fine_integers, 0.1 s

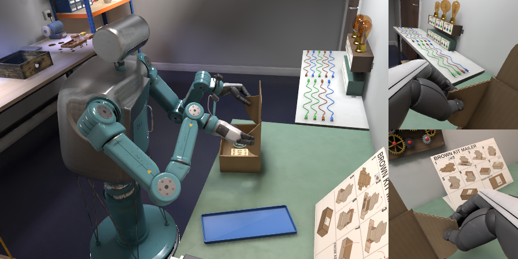R 587 -103 936, 68 44 -58, 54 -84 -1, 0, tips 15 41 123, 21 52 124, 9 54 124. L 587 175 935, 68 -44 -58, -53 -85 1, 0, tips 16 -41 123, 21 -52 126, 5 -54 121. Base. Camera 569 -1071 1582, -16 84 -52, 99 13 -8
58741,-10269,93558,-24796,-7225,-12712,0,1464,4129,12263,2114,5165,12424,901,5378,12448,58688,17455,93521,24864,-7111,12689,0,1574,-4095,12309,2138,-5169,12606,476,-5423,12137,0,0,0

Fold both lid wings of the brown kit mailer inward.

58218,-8744,93556,-24821,-7210,-12706,0,2132,7463,10378,1886,2864,11099,475,3959,11655,58211,15882,93522,24883,-7037,12702,0,2133,-7619,10238,1728,-2177,10877,486,-4952,11913,1,19,0
